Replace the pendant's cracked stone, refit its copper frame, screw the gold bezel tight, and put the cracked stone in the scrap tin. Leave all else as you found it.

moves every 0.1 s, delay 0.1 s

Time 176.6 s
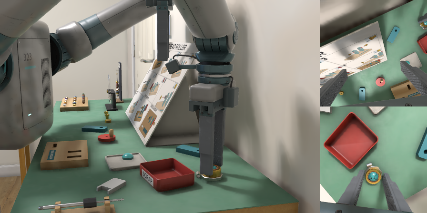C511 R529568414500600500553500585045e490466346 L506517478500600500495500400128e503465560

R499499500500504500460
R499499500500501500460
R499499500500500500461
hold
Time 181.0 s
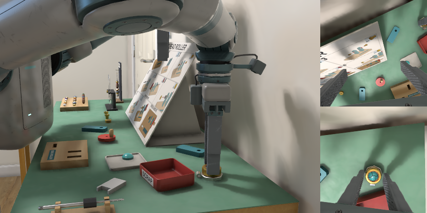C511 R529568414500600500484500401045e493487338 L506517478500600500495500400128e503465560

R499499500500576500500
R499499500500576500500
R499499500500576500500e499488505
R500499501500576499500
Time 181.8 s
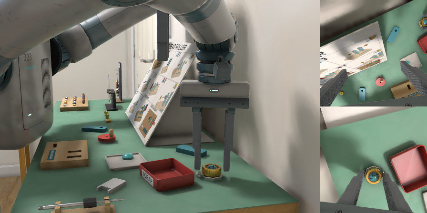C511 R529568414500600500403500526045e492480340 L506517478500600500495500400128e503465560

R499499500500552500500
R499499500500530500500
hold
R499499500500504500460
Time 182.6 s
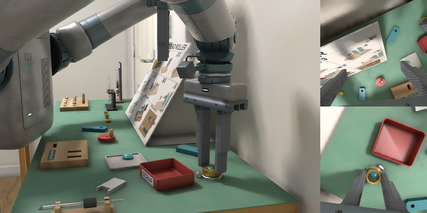C511 R529568414500600500441500581037e492476341 L506517478500600500495500400128e503465560

hold
R499502500
R499505500500496500500
R499505500500476500500
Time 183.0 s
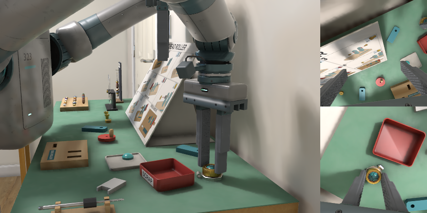C511 R529568414500600500441500581037e492476341 L506517478500600500495500400128e503465560

R499505500500454500500
R499505500499436500500e505515498
R499505500499428501500e505515498
R499505500499425500500e505515499
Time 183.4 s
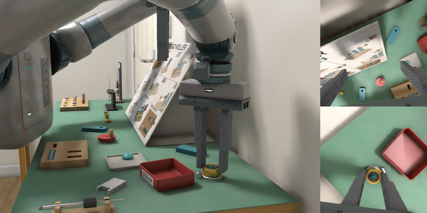C511 R529568414501600500410500544037e492478340 L505517478500600500495500400128e503465560

R499505500500424500500e504516497
R499505500500423500500e504517497
R498505500500423500500e504517497
R498505501500423500500e504517497
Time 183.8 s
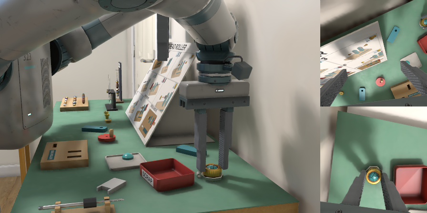C511 R529568414500600500407500464037e493482339 L505517478500600500495500400128e503465560

R498505501500423500500e504516498
R498505501500423500500e504515499
R498505500500423501500e503515497
R498505500500424501500e503514498
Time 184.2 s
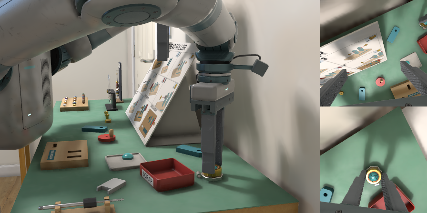C511 R529568414501600500465500406037e493486338 L506517478500600500495500400128e503465560

R498505500500424501500e503515498
R498505500500424500500e503515498
R498505500500427500500e503514499
R498502500500446500500
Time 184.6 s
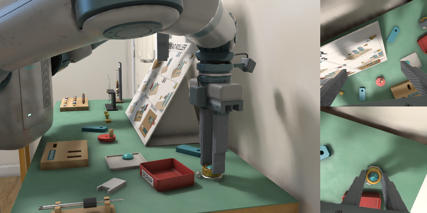C511 R529568414501600500545500411037e494489337 L506517478500600500495500400128e503465560

R498499500499469501510
R498498500499487500508
R499497500500499500500
R499497501500521500500
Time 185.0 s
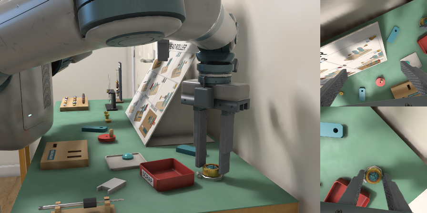C511 R529568414500600500574500433045e494491337 L506517477500600500495500400128e503465560

R499498500500544500500
R499499500500562500500e500491503
R499499500500570500500
R499499501500572500500
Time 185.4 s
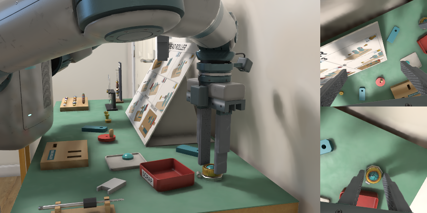C511 R529568414500600500537500407045e494490337 L506517477500600500495500400128e503465560

R499499501500573500500e499490503
R499499500500574500500
R499499500500574499500
R499499500500574500500e499489504
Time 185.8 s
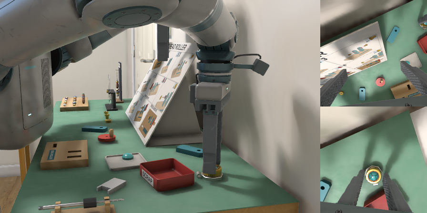C511 R529567414500600500458500409045e493486338 L506517478500600500495500400128e503465560

R499499500500574500500
R499499500500574500500
R499499501500574500500e499488506
R499499501500574500500
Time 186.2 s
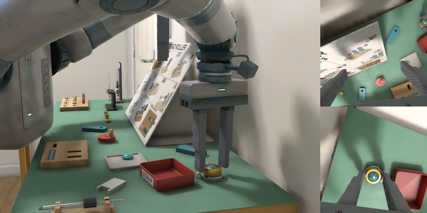C511 R529568414500600500405500468045e493482339 L506517478500600500495500400128e503465560

R499499501500574499500
R499499500500574499500e498485506
R499499500500570499500
R499499500500551500500
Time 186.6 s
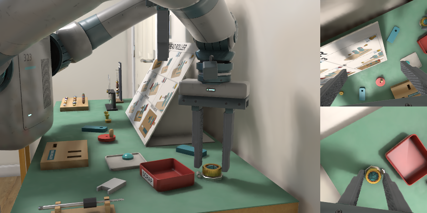C511 R529568414500600500412500547045e492478341 L506517478500600500495500400128e503465560

R499499500500529500500
hold
R499499500500503500460
R499499500500501500460
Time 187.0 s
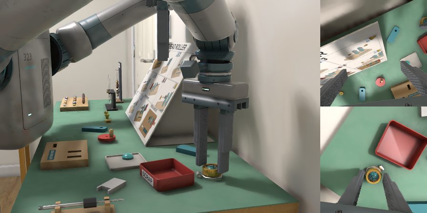C511 R529567414500600500433500575045e491475342 L506517478500600500495500400128e503465560

R499499500500500500460
R499499500500500500490
R499499500500500500490
R499499501500500500490
hold
hold
R499499500
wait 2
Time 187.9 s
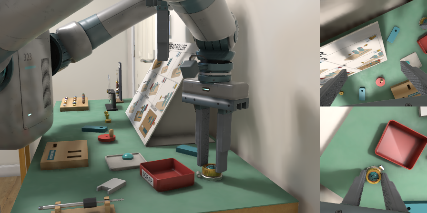C511 R529567414500600500434500575037e491475342 L506517478500600500495500400128e503465560

R499502500
R499505500500496500500
R499505500500477500500
R499505500500455500500e504512498
R499505500500438500500e504514497
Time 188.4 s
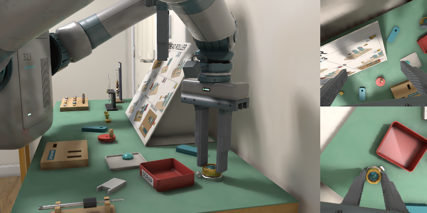C511 R529568414500600500425500566037e492476341 L505517478500600500495500400128e503465560

R499505500500430500500e504515497
R499505500500427500500e504517496
R499505500500426500500e504517496
R499505500500426500500e505517498
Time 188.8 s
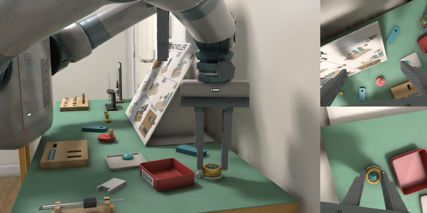C511 R529567414500600500400500498037e492479340 L506517478500600500495500400128e503465560

R499505500500426500500e504517497
R498505500500426500500e504516497
R498505500500425500500e504516498
R498505500500425500500e504516498
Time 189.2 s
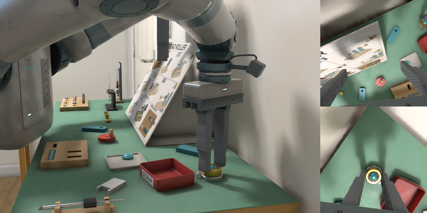C511 R529567414500600500433500426037e493483339 L506517478500600500495500400128e503465560

R498505500500425500500e503514498
R498505500500426501500
R498505500499426501500
R498505500499426501500
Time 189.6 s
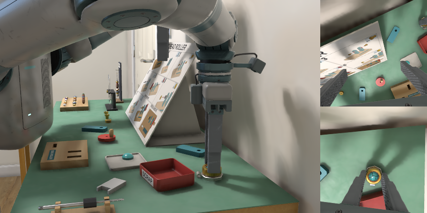C511 R529567414501600500508500400037e493487338 L506517478500600500495500400128e503465560

R498505500500429500500e503513499
R498501499500448500500
R498497499500470500500
R499493499499487500500
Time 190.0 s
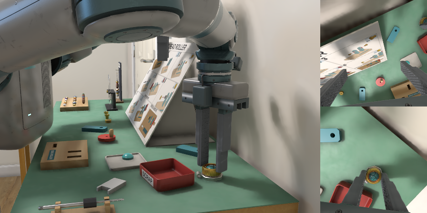C511 R529567414500600501570500429037e494490337 L506517478500600500495500400128e503465560

R499489500
R499484501
R498484501
R499487501
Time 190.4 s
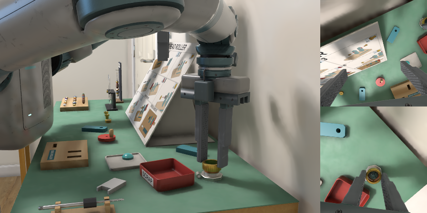C511 R529564414500600500575500434037e494489337 L506517478500600500495500400128e503465560

hold
hold
hold
hold
R499496491500508500500
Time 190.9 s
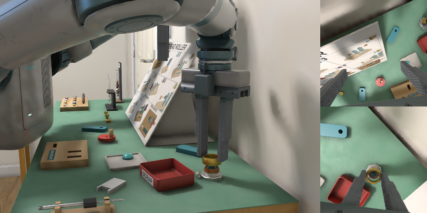C511 R529562414500600500575500434037e493488337 L506517478500600500495500400128e503465560

R500493481500516500500
R501493466500522500500
R502496456500525500500e476501471
R502505452500526500500e474505469
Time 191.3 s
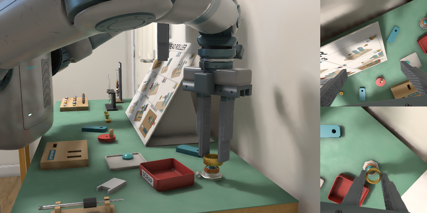C511 R530561409500600500565500424037e490487334 L506517478500600500495500400128e503465560

R502513454500526500500
R501519465500526500500
R501521478499525500500
R500518489499525500500
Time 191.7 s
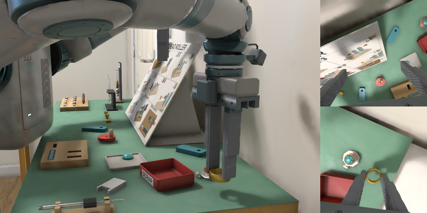C511 R530564395500600500541500409037e482490324 L506517477500600500495500400128e503465560

R500514496499524500500
R499508499500518499500
R499505500500510499510
hold
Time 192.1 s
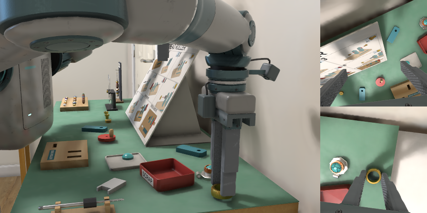C511 R531569392500600500516500401037e482492323 L506517477500600500495500400128e503465560

R499500501500501500500
hold
R499499501
hold
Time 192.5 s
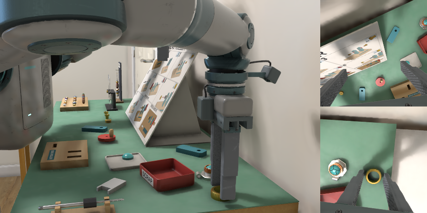C511 R531570392500600500513500401047e482492323 L506517477500600500495500400128e503465560

hold
R499492501500508500500
R499486502500516500500e500490503
R498482511500522500500
R497483521500525500492
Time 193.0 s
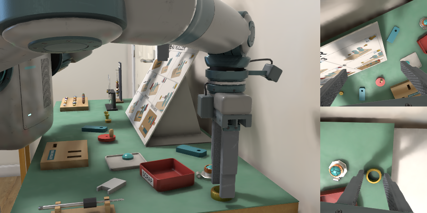C511 R531569392500600500509500400047e481492323 L506517477500600500495500400128e503465560

R497488532500525500500
R497493540500526500500
R496496542500526500500e522487529
R496498541500526500500
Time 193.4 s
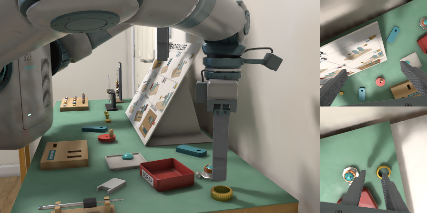C511 R530564398500600500482500402039e485487328 L506517477500600500495500400128e503465560

R496500535500525500500
R497502528500524500500
R498502518500518500500
hold
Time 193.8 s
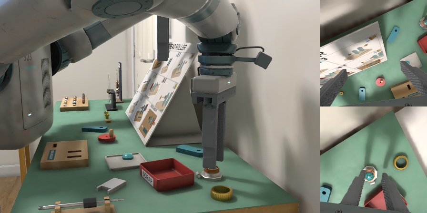C511 R529564411500600499452499412039e491484337 L506517478500600500495500400128e503465560

hold
hold
hold
hold
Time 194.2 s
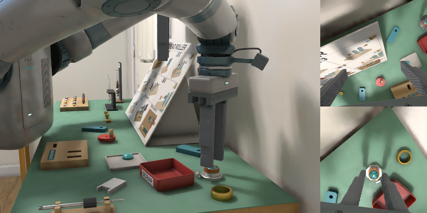C511 R529565414500600500444499417039e493483339 L506517477500600500495500400128e503465560

R499503500
R498507500
R498509500
R499508500
R499505499
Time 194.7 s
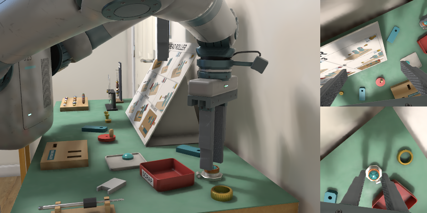C511 R529566414500600500444499417039e493484339 L506517478500600500495500400128e503465560

hold
R499501500
hold
R499500500500500499487
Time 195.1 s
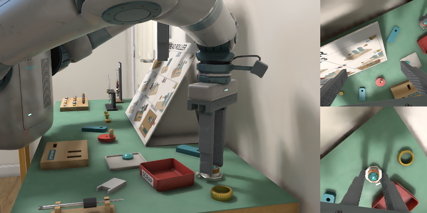C511 R529568414500600500444500417039e493485338 L506517478500600500495500400128e503465560

R499499500
hold
hold
R499499500500500500495
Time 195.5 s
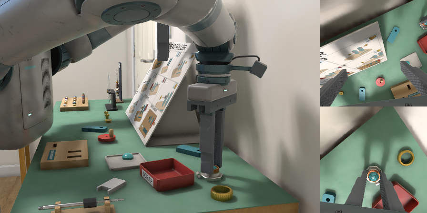C511 R529568414500600500444500417029e493485338 L506517478500600500495500400128e503465560

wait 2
R499497501
R499494501
R499490501
R499488500
R499490500
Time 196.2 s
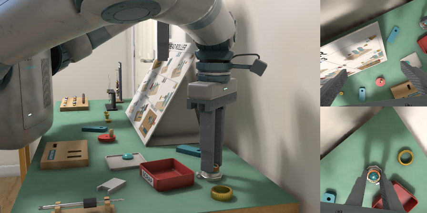C511 R529567414500600500444500417029e493485338 L506517478500600500495500400128e503465560

hold
hold
hold
hold
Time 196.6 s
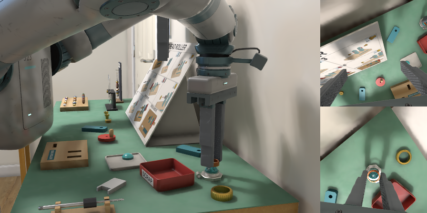C511 R529565413500600500444500417029e492484338 L506517478500600500495500400128e503465560

R493495511
R486493523e508491516
R477494539e514489526
R472500548e518489533
R474511544
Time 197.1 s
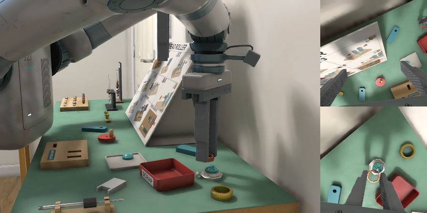C511 R526563419501600500444500417029e494481342 L506517477500600500495500400128e503465560

R480521533
R488523519501500501500
R493519509
R497512503
